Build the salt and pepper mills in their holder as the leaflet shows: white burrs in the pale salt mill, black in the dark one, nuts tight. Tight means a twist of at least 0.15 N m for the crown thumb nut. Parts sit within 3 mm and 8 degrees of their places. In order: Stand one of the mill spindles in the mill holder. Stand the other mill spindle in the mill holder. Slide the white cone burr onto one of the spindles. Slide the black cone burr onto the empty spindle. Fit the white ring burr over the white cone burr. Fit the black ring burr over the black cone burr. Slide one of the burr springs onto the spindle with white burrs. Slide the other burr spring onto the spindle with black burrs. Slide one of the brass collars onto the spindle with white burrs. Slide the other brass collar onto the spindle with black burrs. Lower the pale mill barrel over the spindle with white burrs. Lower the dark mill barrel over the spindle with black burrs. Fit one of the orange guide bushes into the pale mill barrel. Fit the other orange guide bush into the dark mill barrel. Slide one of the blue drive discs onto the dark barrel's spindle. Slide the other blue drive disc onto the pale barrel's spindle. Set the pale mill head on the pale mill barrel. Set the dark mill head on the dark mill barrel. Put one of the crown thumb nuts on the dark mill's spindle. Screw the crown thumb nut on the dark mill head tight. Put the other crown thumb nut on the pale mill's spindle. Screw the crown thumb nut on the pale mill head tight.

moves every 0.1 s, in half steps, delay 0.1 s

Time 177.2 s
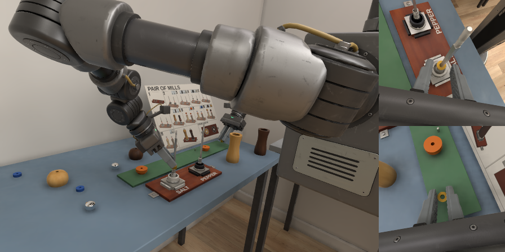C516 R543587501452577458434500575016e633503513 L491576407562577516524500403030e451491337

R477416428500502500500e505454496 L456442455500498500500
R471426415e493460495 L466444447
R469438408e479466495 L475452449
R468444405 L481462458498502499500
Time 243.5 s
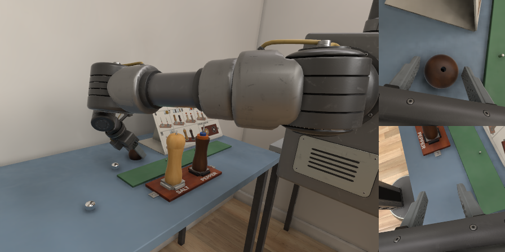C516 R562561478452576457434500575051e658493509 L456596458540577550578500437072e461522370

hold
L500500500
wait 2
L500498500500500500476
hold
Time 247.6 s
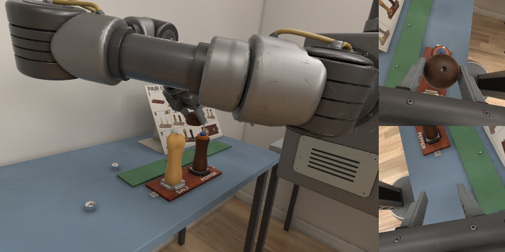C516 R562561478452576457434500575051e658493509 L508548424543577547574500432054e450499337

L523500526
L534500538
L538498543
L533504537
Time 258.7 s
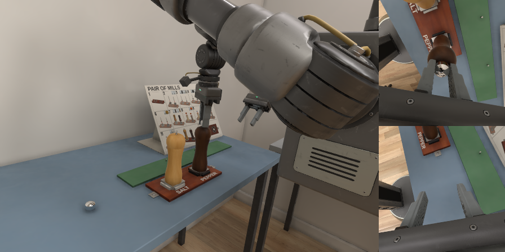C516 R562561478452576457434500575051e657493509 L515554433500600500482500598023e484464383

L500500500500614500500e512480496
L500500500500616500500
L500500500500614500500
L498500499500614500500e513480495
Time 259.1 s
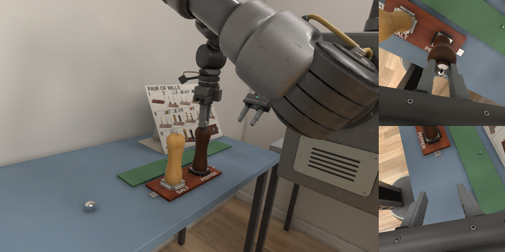C516 R562561478452576457434500575051e657493509 L515554433500600500559500581023e486460383

L498500499500614500500
L498500499500614500500
L498500499500616500500e517480500
L498500499500616500500
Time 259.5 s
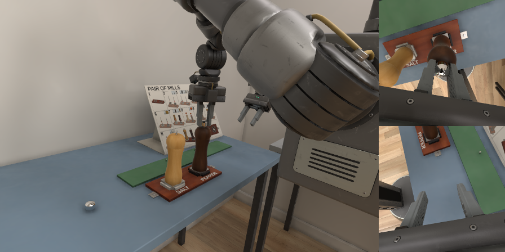C516 R562561478452576457434500575051e658493509 L515554433500600500599500512023e489456382

L500500500500614500500
L500500500500614500500
L498500499500616500500e522480500
L498500499500616500500
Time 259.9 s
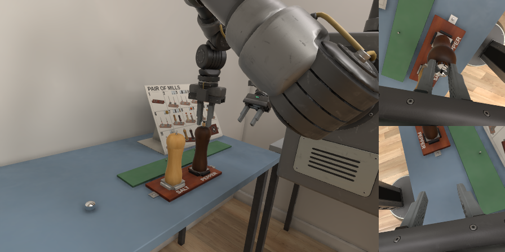C516 R562561478452576457434500575051e658493509 L515554433500600500576500435023e492453382

L498500499500614500500
L500500500500614500500
L498500499500616500500e523482499
L498500499500616500500
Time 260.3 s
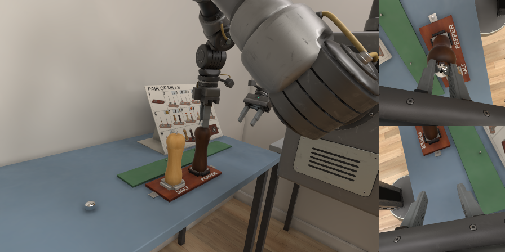C516 R562561478452576457434500575051e657493509 L515554433500600500505500400023e497449382

L500500500500616500500
L500500500500606500500
L498500499500568500500
hold
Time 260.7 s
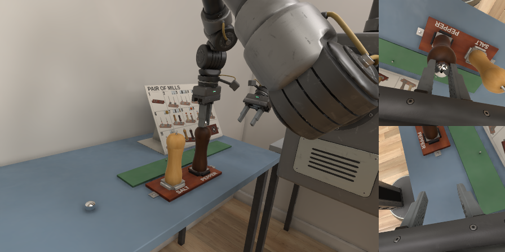C516 R562561478452576457434500575051e658493509 L515554432500600500439500420023e500447382

L500500500500504500500
hold
hold
L500500500500498500514
L501500498500492500511
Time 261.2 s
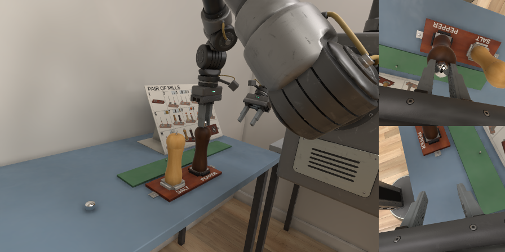C516 R562561478452576457434500575051e658493509 L515554433500600500438500422023e500447382

L501500498500478500500e500500500
L500500500500462500500
L500500500500434500500
L500500500500408500500
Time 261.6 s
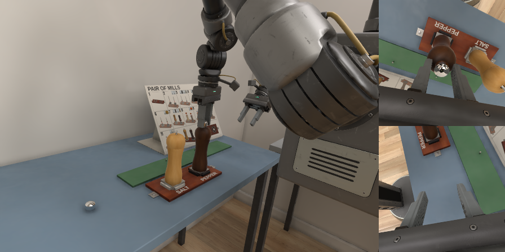C516 R562561478452576457434500575051e658493509 L515554432500600500455500411034e499448382

L500500500500394500500e481512499
L500500500500392500500
L501500498500390500500
L501500498500390500500
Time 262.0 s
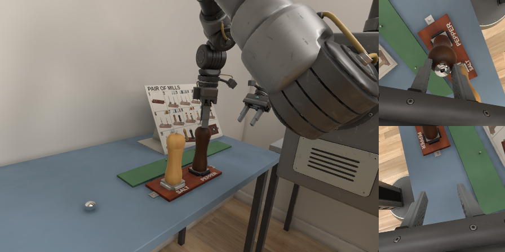C516 R562561478452576457434500575051e658493509 L516555433500600500527500404034e495451382

L498500499500388500500e484514501
L498500499500390500500
L500500500500390500500
L500502500500390500500
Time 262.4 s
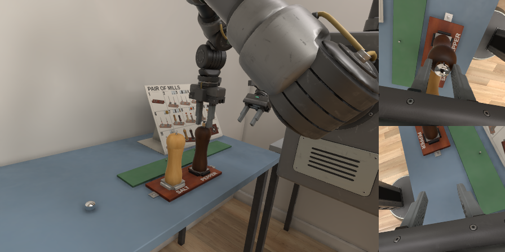C516 R562561478452576457434500575051e657493509 L515554432500600500587500452034e491454382

L500500500500390500500
L500500500500390500500e492514502
L500500500499390502500
L501500498499390502500
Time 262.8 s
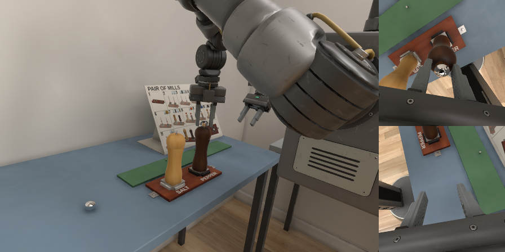C516 R562561478452576457434500575051e658493509 L515555433500600500596500528034e488457382

L500500500500390500500
L498500499500390500500
L498500499500392500500e491514503
L500500500500392500500
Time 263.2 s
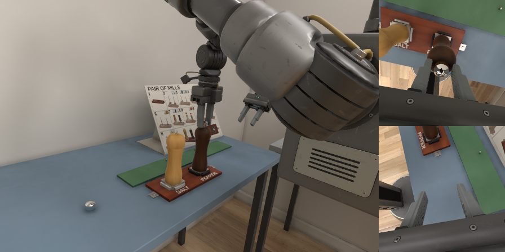C516 R562561478452576457434500575051e658493509 L515555432500600500549500587034e485461383

L502500501500390500500
L501500498498390499500e491516503
L498500499500390500500
L498500499500388500500
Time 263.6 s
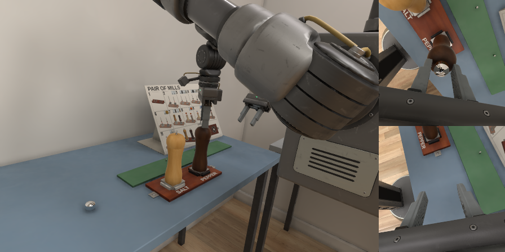C516 R562561478452576457434500575051e658493509 L516554432500600500473500596034e483465383

L501500498500390500500
L500500500498390499500e504496501
L500500500498390499500
L500498500500392500500e500500500
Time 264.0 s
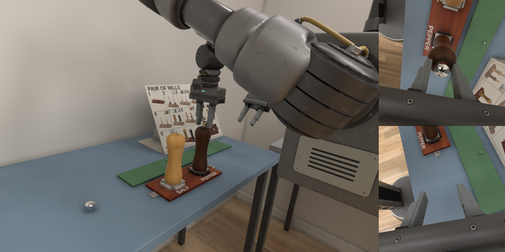C516 R562561478452576457434500575051e657493509 L515555433500600500413500549034e483466384

L501500498500392500500
L500500500500396500500
L500500500500432500500
L500500500500474500500
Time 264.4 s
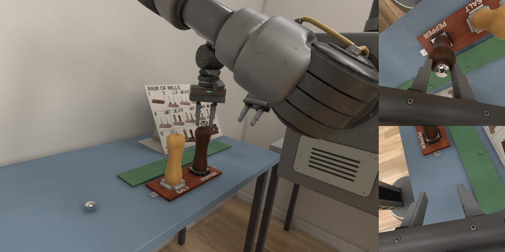C516 R562561478452576457434500575051e658493509 L516554433500600500403500478034e481469384

hold
hold
L498500499500500500500
L498500499500502500466
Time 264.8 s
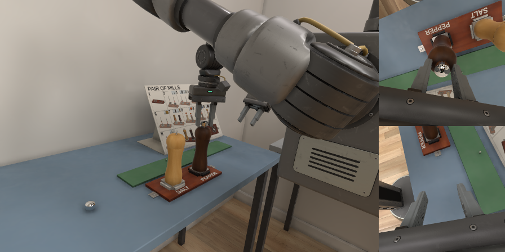C516 R562561478452576457434500575051e658493509 L516555432500600500404500473034e481469384

L500500500500506500500
L500498500500516500500
L500498500500526500500
L500498500500550500500e507486497
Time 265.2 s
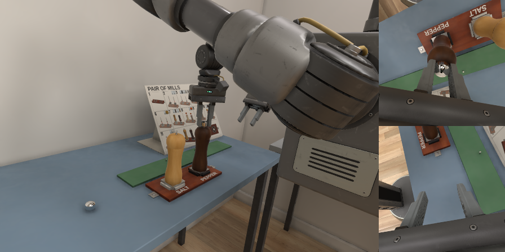C516 R562561478452576457434500575051e658493509 L515555432500600500401500483023e481468384

L500498500500580500500
L501498498500602500500
L501498498500610500500
L500498500500610500500e512478496
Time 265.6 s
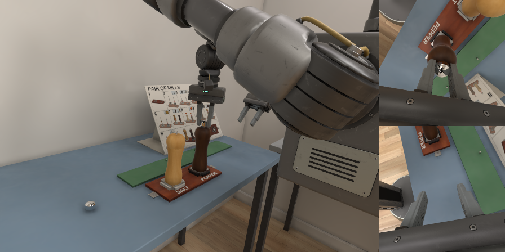C516 R562561478452576457434500575051e658493509 L516555432500600500412500547023e483466384

L500498500500610500500
L501500498500610500500
L501498498500610500500
L500498500500610500500e512478496
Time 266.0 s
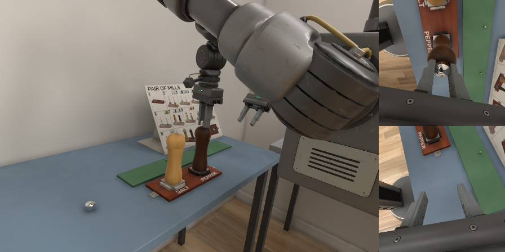C516 R562561478452576457434500575051e657493509 L516555432500600500470500596023e485462383

L498498499500610500500
L498500499500610500500
L498500499500612500500e515480496
L500498500500612500500
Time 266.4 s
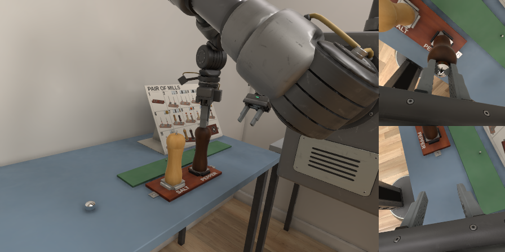C516 R562561478452576457434500575051e657493509 L516555432500600500547500588023e488458383

L500500500500610500500
L500500500500610500500
L498500499500610500500e517480497
L498500499500610500500
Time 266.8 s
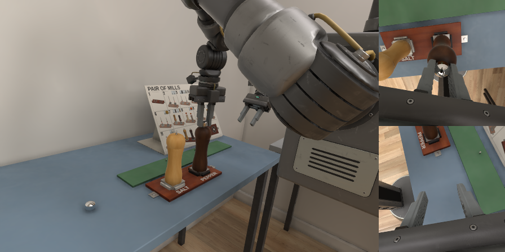C516 R562561478452576457434500575051e657493509 L516555433500600500596500529023e491454382

L500500500500610500500
L500500500500612500500
L500498500500610500500e520480499
L500498500500608500500
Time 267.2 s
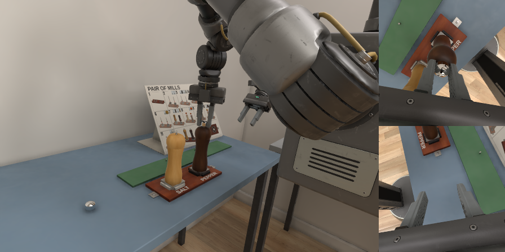C516 R562561478452576457434500575051e657493509 L516555433500600500588500453023e494451382

L500500500500610500500
L500500500500612500500e523482499
L498498499500610500500
L498498499500608500500
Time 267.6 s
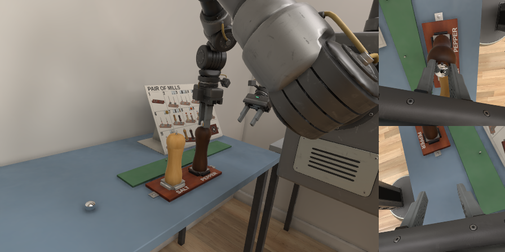C516 R562561478452576457434500575051e657493509 L516555432500600500529500404023e499448382

L500498500500608500500e503498499
L500498500500610500500
L500498500500610500500
L500498500500588500500
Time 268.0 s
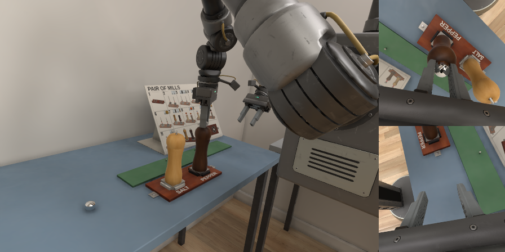C516 R562561478452576457434500575051e658493509 L515555433500600500453500412023e500447382

L501498498500546500500
hold
hold
hold
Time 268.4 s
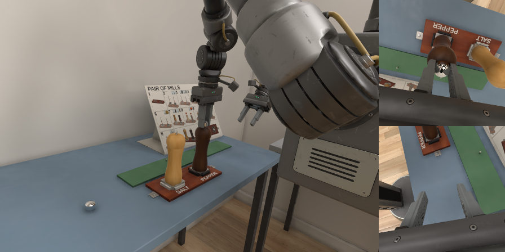C516 R562561478452576457434500575051e658493509 L516555432500600500436500423023e501446382

hold
hold
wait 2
L501496498500496500515
L501496498500490500511
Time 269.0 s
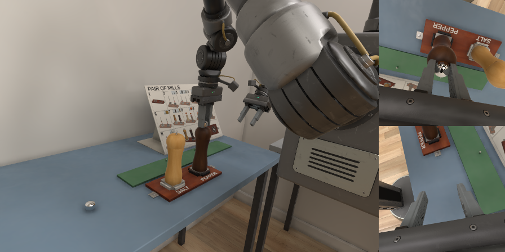C516 R562561478452576457434500575051e658493509 L516555432500600500437500422023e501446382

L500496500500478500500
L500498500500464500500
L498500499500434500500
L498502499500408500500
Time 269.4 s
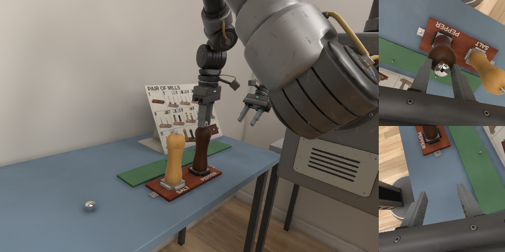C516 R562561478452576457434500575051e658493509 L516554432500600500461500408034e499447382

L500500500500394500500e484512501
L501500498500390500500
L501500498500390500500
L501502498498390499500
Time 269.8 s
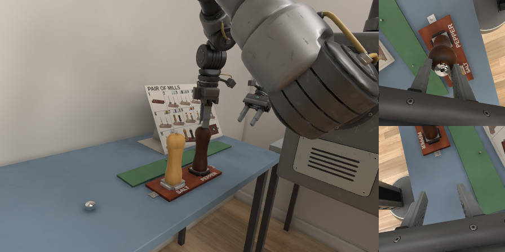C516 R562561478452576457434500575051e657493509 L516554432500600500537500407034e495450382

L498500499500392500500e484514501
L498500499500390500500
L500500500500390500500
L502500501500390500500
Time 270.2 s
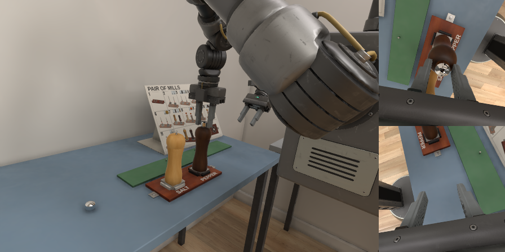C516 R562561478452576457434500575051e657493509 L515554432500600500592500460034e491453382

L500500500499392502500e491514503
L500500500500390500500
L501500498500390500500
L499500497500390500500e487514501
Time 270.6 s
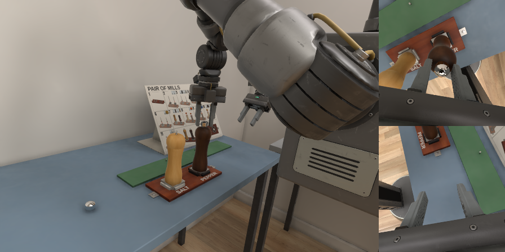C516 R562561478452576457434500575051e658493509 L516554432500600500593500537034e488457382

L498500499500392500500
L500500500500390500500
L500500500498390499500
L500500500498390499500e492516504
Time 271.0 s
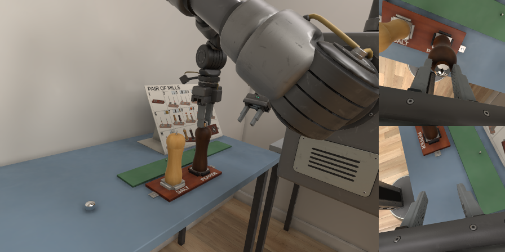C516 R562561478452576457434500575051e658493509 L516555432500600500540500592034e485461383

L500500500500390500500
L500500500499390502500
L501500498499390502500
L500500500500390500500e493514503
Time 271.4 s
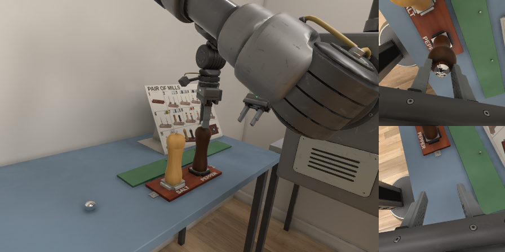C516 R562561478452576457434500575051e658493509 L516554432499600500463500593034e484464383

L500500500500392500500
L500500500500390500500e494508501
L501498498500390500500e500496500
L501500498500390500500
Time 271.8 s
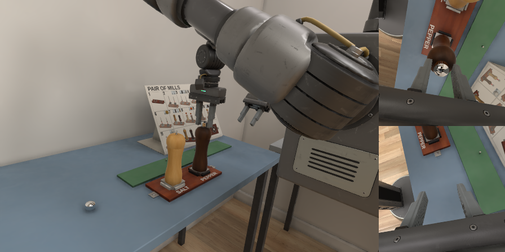C516 R562561478452576457434500575051e658493509 L516554432500600500409500541034e483466384

L500500500500390500500e496506499
L500500500500398500500
L498500499500432500500
hold
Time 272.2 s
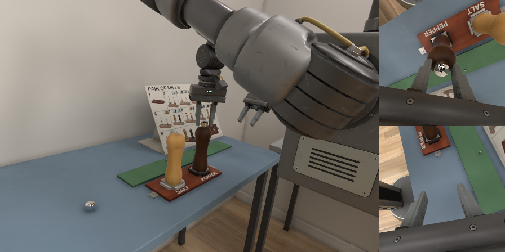C516 R562561478452576457434500575051e658493509 L516555432499600500403499475034e482467384

hold
hold
L500498500500504500466
L500498500500510500500
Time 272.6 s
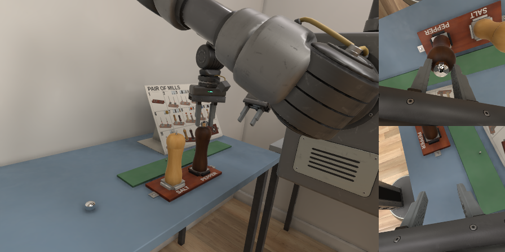C516 R562561478452576457434500575051e658493509 L516554432500600500403500474034e482468384

L500500500500522500500
L500500500500536500500
L500500500500566500500
L500500500500592500500e508484496
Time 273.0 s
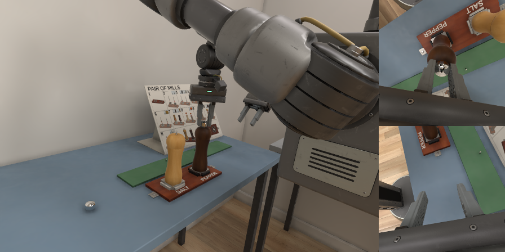C516 R562561478452576457434500575051e658493509 L516554432499600500400499501023e482467384

L500500500500606500500
L500500500500610500500
L500500500500612500500e511480498
L498500499500610500500
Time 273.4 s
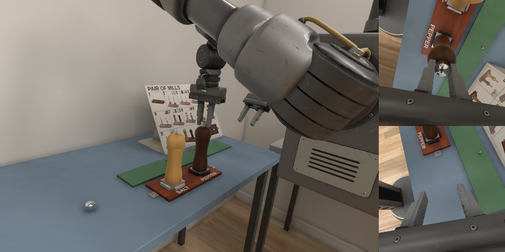C516 R562561478452576457434500575051e658493509 L516554432500600500429500571023e484463383

L498500499500610500500
L500500500500610500500e514482497
L500500500500610500500
L498500499500610500500
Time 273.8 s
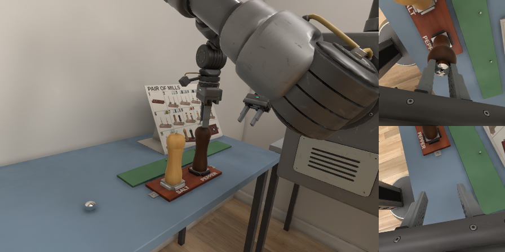C516 R562561478452576457434500575051e657493509 L516554432500600500500500600023e487459383

L498500499500608500500e516482499
L500500500500610500500
L500500500500610500500
L500500500500610500500
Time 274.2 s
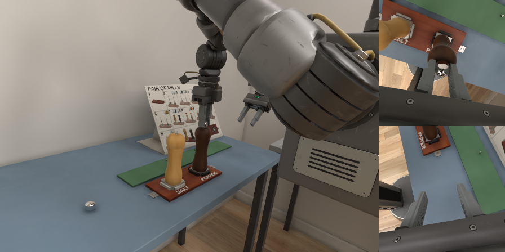C516 R562561478452576457434500575051e658493509 L516554432500600500570500571023e489456382

L498500499500612500500e520480499
L498500499500610500500
L500500500502608501500
L500500500502610501500
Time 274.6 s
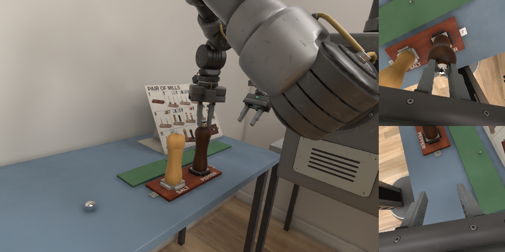C516 R562561478452576457434500575051e658493509 L516554432500600500600500501023e493452382

L500500500500612500500e520482499
L500500500500610500500
L500500500500610500500
L500500500500610500500e522482500
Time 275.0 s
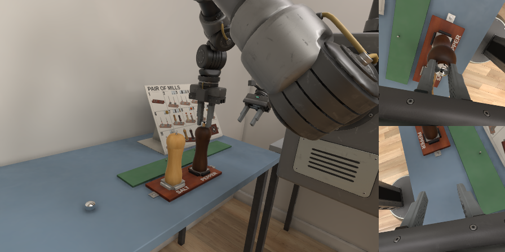C516 R562561478452576457434500575051e658493509 L516554432500600500571500430023e497449382

L500500500500610500500
L500500500501610498500e510492500
L500500500500610500500e500500500
L500500500500610500500
